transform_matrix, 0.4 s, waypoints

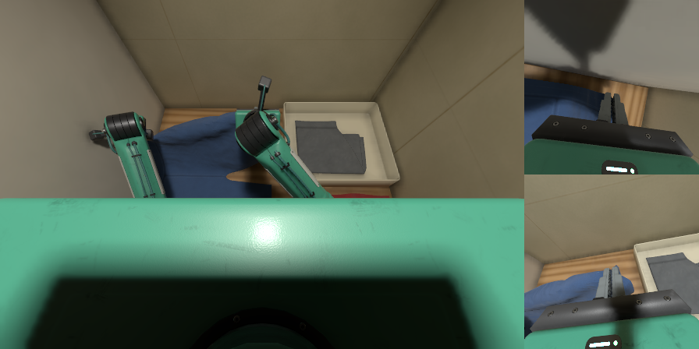R 527 13 285, 81 0 -58, 0 -100 0, 4. L 522 433 146, 40 35 -85, 90 0 43, 4. Base. Head 0 66. Camera 114 1 748, 41 0 -91, 0 -100 0
right matrix: 0.582 0.003 0.813 0.527 -0.002 -1.000 0.005 0.013 0.813 -0.004 -0.582 0.285; gripper: 0.004
left matrix: -0.151 0.904 0.401 0.522 0.938 0.003 0.347 0.433 0.312 0.429 -0.848 0.146; gripper: 0.004
base: 0.000 0.000 0.000
head: 0.001 1.151

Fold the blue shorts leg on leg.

right matrix: 0.582 0.003 0.813 0.530 -0.002 -1.000 0.005 0.012 0.813 -0.004 -0.582 0.284; gripper: 0.000
left matrix: -0.151 0.903 0.402 0.524 0.938 0.003 0.348 0.433 0.313 0.429 -0.847 0.145; gripper: 0.006
base: -0.024 0.000 0.000
head: -0.002 1.150
